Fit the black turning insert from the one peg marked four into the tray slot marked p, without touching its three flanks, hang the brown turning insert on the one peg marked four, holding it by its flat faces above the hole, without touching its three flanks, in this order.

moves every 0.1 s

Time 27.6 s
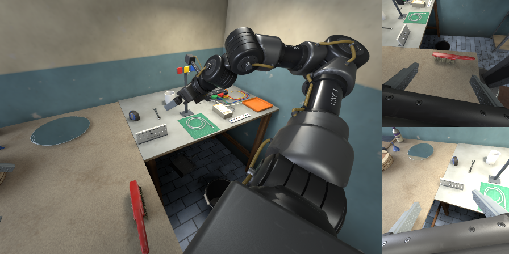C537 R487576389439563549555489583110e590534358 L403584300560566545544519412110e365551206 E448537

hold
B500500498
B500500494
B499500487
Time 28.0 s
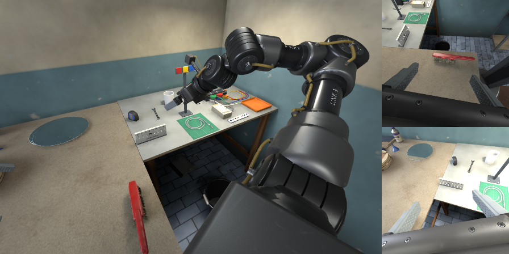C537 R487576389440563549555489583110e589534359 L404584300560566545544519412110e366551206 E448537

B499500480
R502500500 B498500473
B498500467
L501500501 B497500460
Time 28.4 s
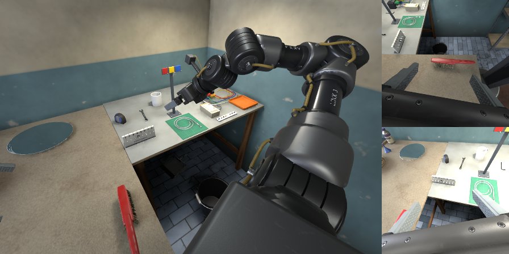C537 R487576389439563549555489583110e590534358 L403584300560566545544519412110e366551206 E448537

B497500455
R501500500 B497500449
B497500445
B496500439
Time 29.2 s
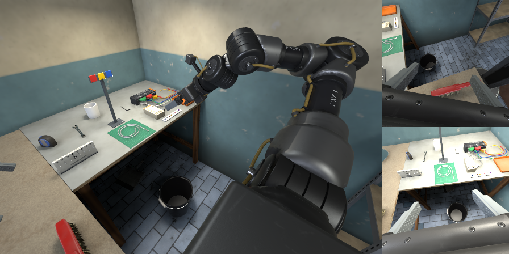C537 R487576389439563549555490583110e586535361 L404584300560566544544519412110e366551203 E448537

L501500500 B495500419
B495500417
B495500414
R501500499 B495500414
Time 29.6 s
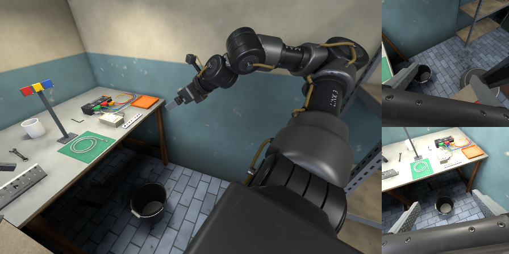C537 R487576389439563549555490583110e586535361 L404584300560566544544519412110e366551202 E448537

B494500413
B494500412
B494500412
B495500412
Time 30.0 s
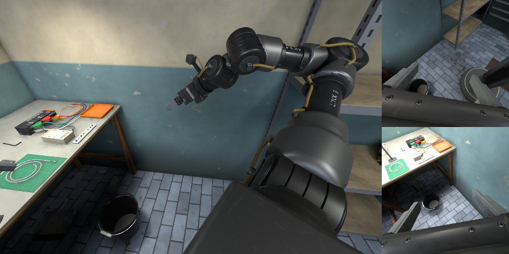C537 R487576389439563549555490583110e590535358 L404584300560566544544519412110e365551207 E448537

B495500412
B495500415
B494500417
B494500419
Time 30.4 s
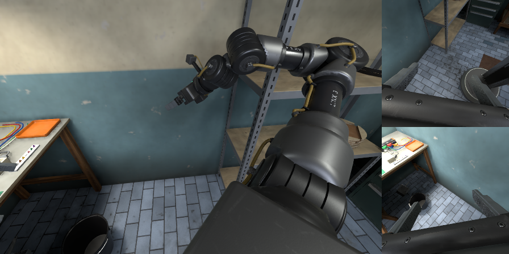C537 R488576389439563549555490583110e586535361 L404584300561566544544519412110e366551203 E448537

B495500422
B495500426
B496500431
B496500434
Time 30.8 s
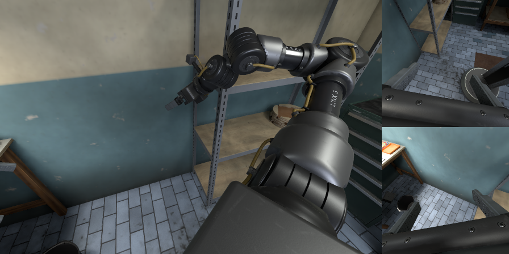C537 R487576389439563549555490583110e590535358 L404584300560566544544519412110e365551207 E448537

B496500439
B496500444
B496500450
R499500500 L499500499 B497500457
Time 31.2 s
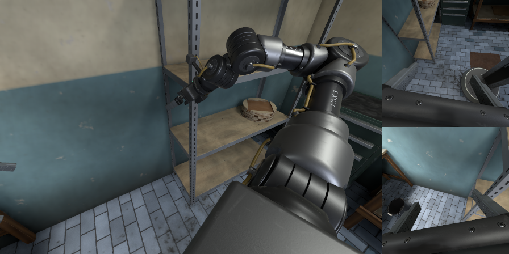C537 R487576389439563549555490583110e588535360 L404584300560566544544519412110e365551205 E448537

B497500462
B498500468
R499499499 L499500499 B498500474
R499499499 B499500481
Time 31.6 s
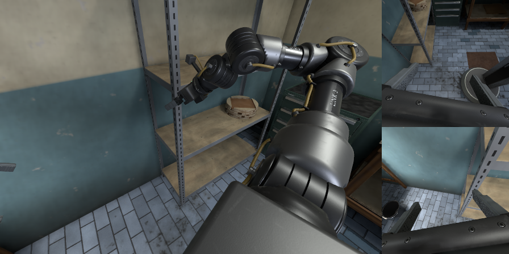C537 R487576389439563549555490583110e590535358 L404584300560566544544519412110e365551207 E448537

B499500488
R498500499 L499500498 B500500494
hold
L499500499
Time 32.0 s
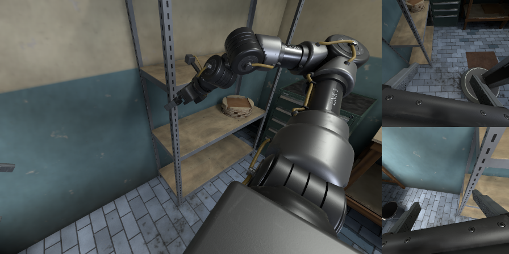C537 R487576389439563549555489583110e590534358 L403584300560566545544519412110e365551206 E448537

hold
hold
hold
B503500503
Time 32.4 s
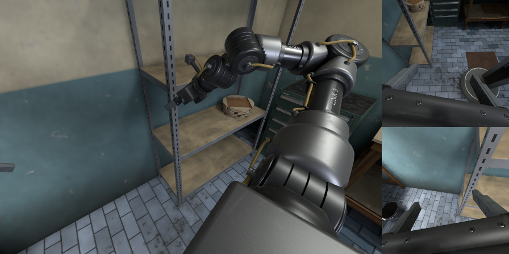C537 R487576389439563549555489583110e590534358 L403584300560566545544519412110e365551206 E448537

B511500508
B521500516
B530501525
L495503502 B538501533
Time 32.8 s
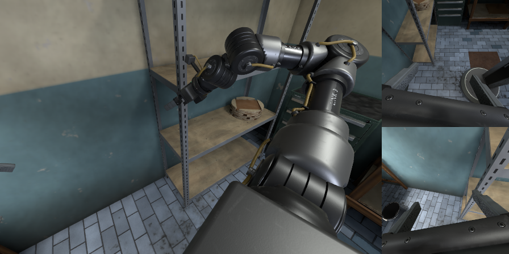C537 R486576389439563549555490583110e589534359 L403583300560566545544519412110e364551207 E448537

R495501501 B546502537
B554502542
L498500499 B559503546
B565503550
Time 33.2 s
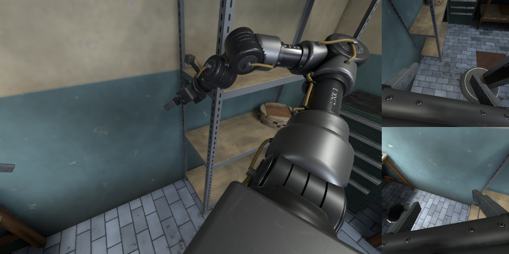C537 R486576389439563549555489583110e589533359 L403584299560566545544519412110e365551206 E448537

B568504553
R497500500 B571504554
B571504554
B571504553
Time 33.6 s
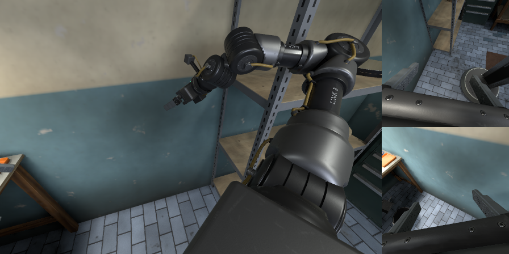C537 R486576389440563549555490583110e595533354 L403584299560566544544519412110e368551206 E448537

B570504553
B568503551
B563503547
B558503545
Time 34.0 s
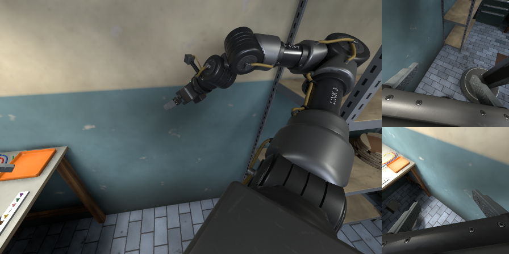C537 R486576389440563549555490583110e595533354 L404584299561566544544519412110e368551206 E448537

B552502540
L501499498 B544502533
B537502528
R503499499 B528501521
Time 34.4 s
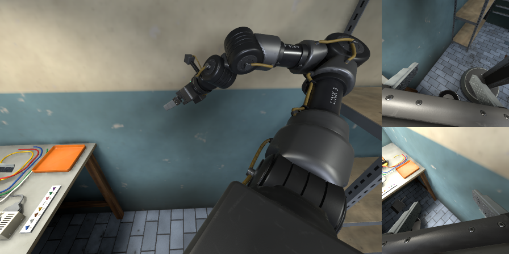C537 R486576389440563549555489583110e592533356 L403584299561566544544519412110e367551206 E448537

R503499499 B518501511
R505499499 B509501506
R505499498 L504498499 B502501497
B500501482
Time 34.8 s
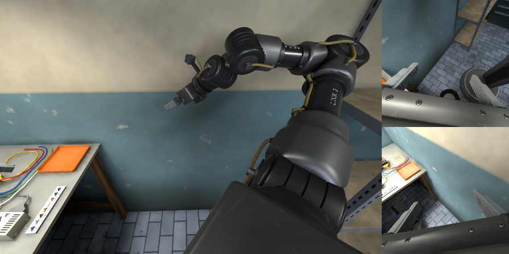C537 R487576389440563549555489583110e589534359 L403584299561566545544519412110e366551205 E448537

B499501465
R501500501 L501500502 B500501450
R502501502 B500501439
L502500502 B500501432
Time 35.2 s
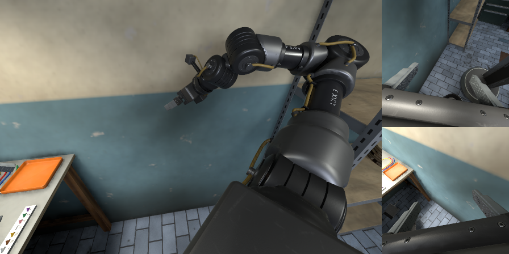C537 R487576389440563549555489583110e587534360 L404584300561566545544519412110e366551202 E448537

B500501431
B500501436
B500501443
B500501457
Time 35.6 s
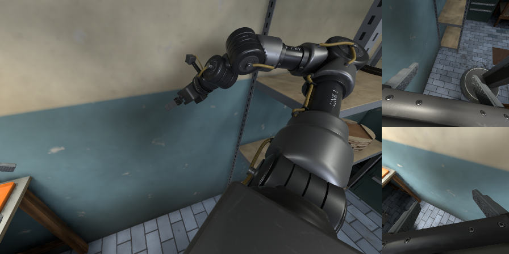C537 R487576389439563549555490583110e590535358 L404584300560566544544519412110e365551207 E448537

B501501473
R498500499 L498500499
R497499499 L498500498
R497499499
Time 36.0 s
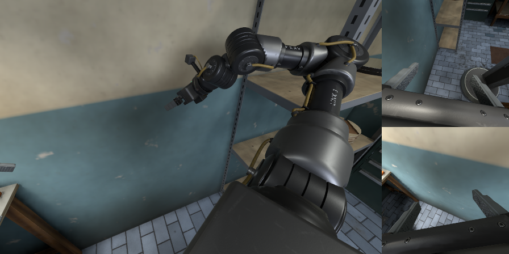C537 R487576389439563549555490583110e590534358 L404584300560566544544519412110e365551206 E448537

hold
hold
hold
B500500500 E503500
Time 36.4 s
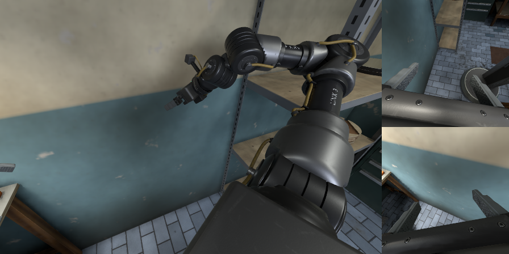C537 R487576389439563549555489583110e590534358 L404584300560566545544519412110e365551206 E448537

E516500
E538501
E567501
E596501
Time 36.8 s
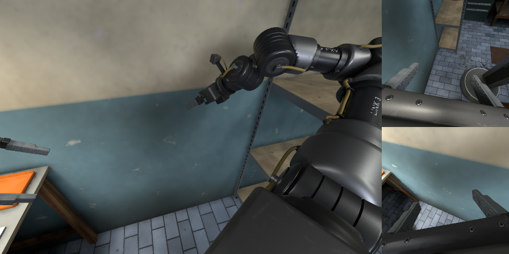C537 R515576389449563559569489572110e611534341 L417584316567566533528519406110e363551231 E458537

E622502
E643502
E660502
E671502
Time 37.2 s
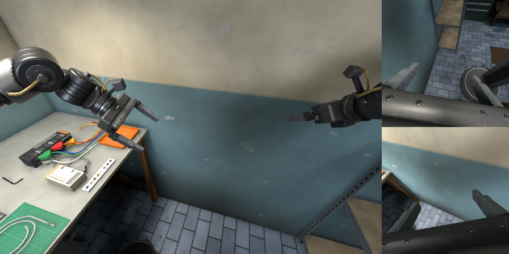C538 R603576353491563577598489519110e654533258 L481584348574566489469519407110e388551309 E493537

E673502
E670503
E660502
E642502
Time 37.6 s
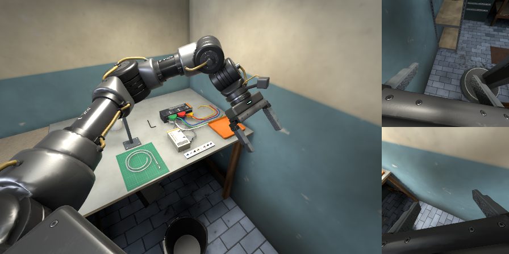C538 R658576256544563564586489451110e634533151 L563583332549566443416519450110e467550364 E534538

E620502
E593501
E562501
hold
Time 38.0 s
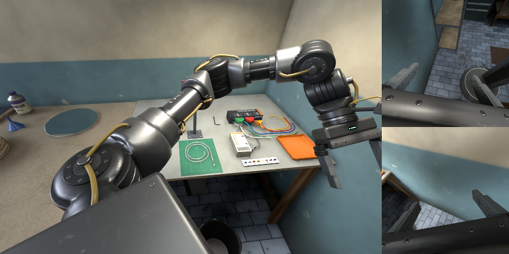C538 R655575194565563542561489421110e594533106 L597583301523566429403519486110e520550367 E556538

hold
hold
hold
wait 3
L492502504500498500460
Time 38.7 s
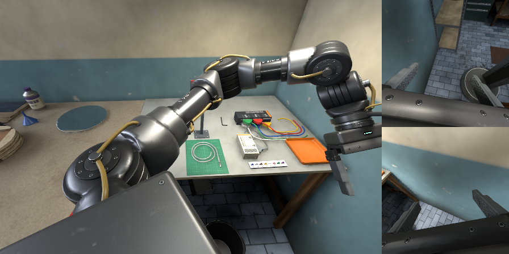C538 R654575189566563540559489420110e590533103 L599583298521566428402519489110e524550366 E558538

L482505509500495501460
L468509517500492501460
L458511523499489502460
L451514527499488502460
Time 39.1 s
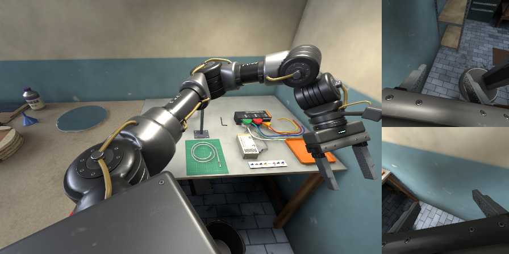C538 R654576190566563540559490420110e590533103 L590586303526566430403518481079e511556374 E558538

L449515527499487502460
L448516527499487502460
L448516527499487503466
L447516527499487503500
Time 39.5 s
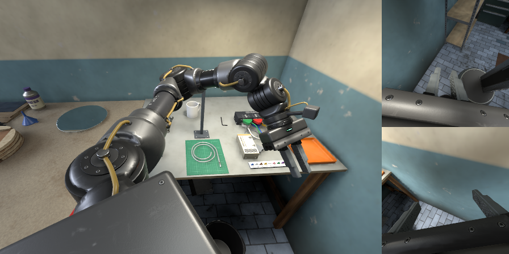C538 R654575189566563540559490420110e590533103 L568592314538566436409515462014e486562382 E558538

L447515528499487503500
L447516528499486503500
L448515528500486503500
L447516528500487503500
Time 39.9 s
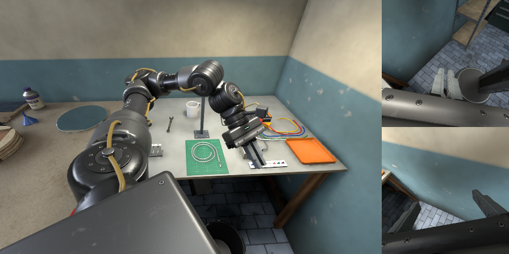C539 R654575189566563540559490420110e590533103 L548599325547567443417511445008e456564382 E558538

L448516528499487502500
L448516527499487502500
L448516527499487503500
L447515528499487503500
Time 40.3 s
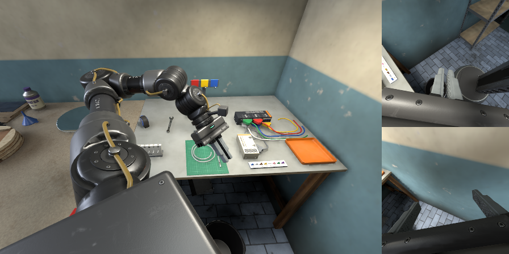C539 R654575189566563540559490420110e590533103 L527605336555568452428509431008e426560372 E558538

L447516528500487503500e439481459
L448516528500486502500e445483456
L448516528500486502500e452485455
L447516529499486502500
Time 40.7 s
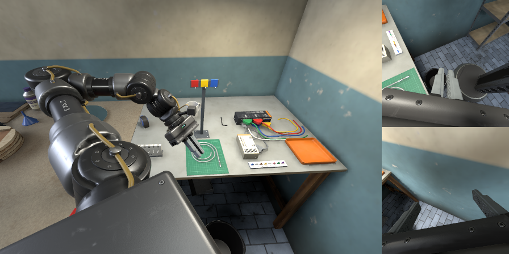C538 R654575189566563540559490420110e590533103 L509610346560570461440506420008e403553355 E558538

L447516529499487503500
L447516529499487503500
L447516528500487503500e477490465
L447516529500486503500
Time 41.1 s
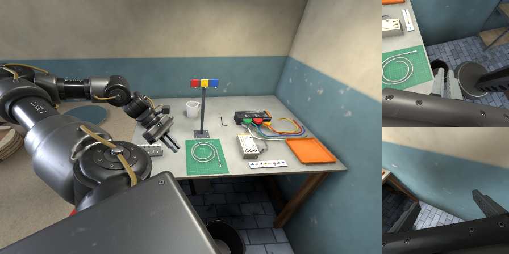C538 R654575189566563540559489420110e590533103 L486617359564571473458504409008e392547340 E558538

L447515528500486503500
L447516529499486503500
L447516528499487503500
L447516529500487502500e492500484
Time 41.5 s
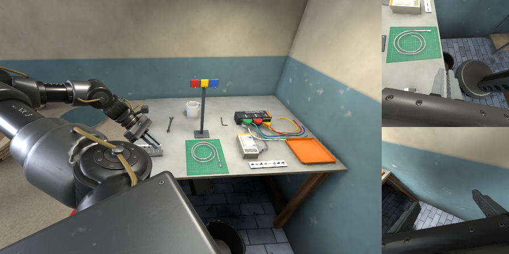C538 R654575190566563540559489420110e590533103 L465623370566573484475501403008e387544330 E558538

L446516529500486502500e494502487
L445516529500486503500e495503491
L446516528499486503500e497503495
L451515526500487503500e499505499
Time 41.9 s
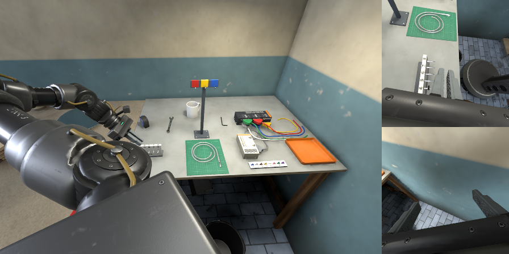C538 R654575190566563540559489420110e590533103 L444630381566575496493500400008e385545326 E558538

L458515523500489502500e499506500
L471515516500493502500e500508503
L483518509500496501500e501511505
L493516504500498501500
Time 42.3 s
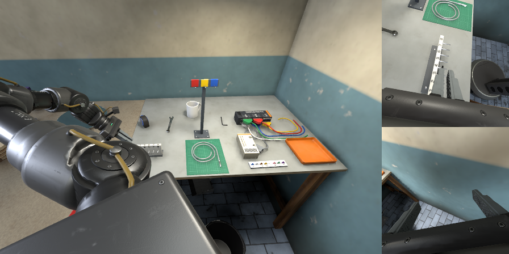C538 R654575189566563540559489420110e590533103 L431635387564576503504500400008e385548327 E558538

L498512502
L501508500
L500505500
L500502500
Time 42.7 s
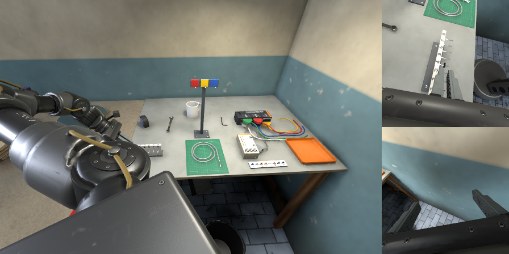C538 R654575189566563540559489420110e590533103 L430639388564577503505500400008e385550328 E558538

hold
hold
L506506500
L511512500500499500500
L514516500
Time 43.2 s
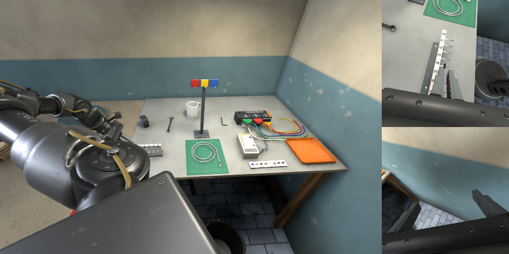C538 R654575190566563540559489420110e590533103 L432642388564577504505500400008e385552329 E558538

L513516500
L511513501
L508509501
L505506501
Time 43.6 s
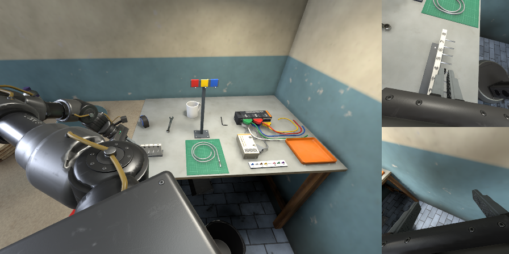C539 R654575189566563540559489420110e590533103 L437647388564577504506500400008e386555331 E558538

L503504501
hold
hold
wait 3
L501502500
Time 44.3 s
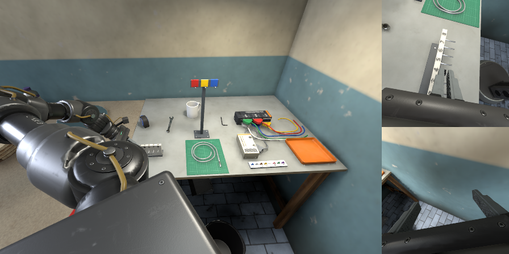C538 R654575190566563540559489420110e590533103 L437648388564577504506500400007e386556332 E558538

L503503500
L504504500
L504503500
L503502500
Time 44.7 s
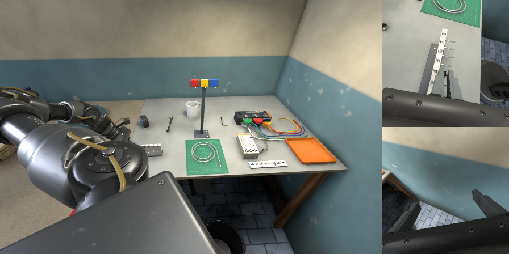C539 R654575189566563540559489420110e590533103 L438649388564577504506500400008e386557332 E558538

L502502500
hold
hold
hold
L500500500500500500492
